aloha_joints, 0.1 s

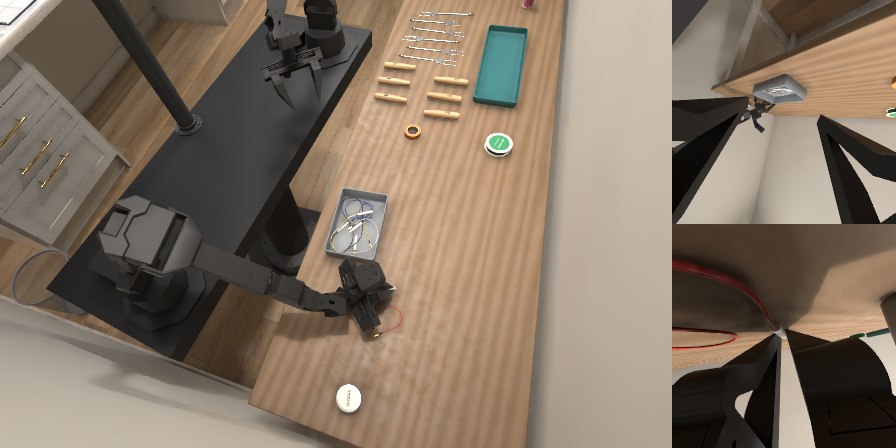R joints 12 29 105 96 26 -117, 580 -265 15, 57 57 -59, -71 71 1, 6. L joints 80 -5 118 -54 36 74, 228 61 168, 57 -52 -63, 68 73 0, 66. Camera 653 -506 818, -28 38 -88, 90 42 -11
[1.400, -0.095, 2.068, -0.939, 0.623, 1.290, 1.00, 0.216, 0.505, 1.833, 1.676, 0.455, -2.045, 0.09]

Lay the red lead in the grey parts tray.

[1.400, -0.095, 2.067, -0.939, 0.623, 1.290, 1.00, 0.216, 0.453, 1.845, 1.663, 0.462, -2.019, 0.00]
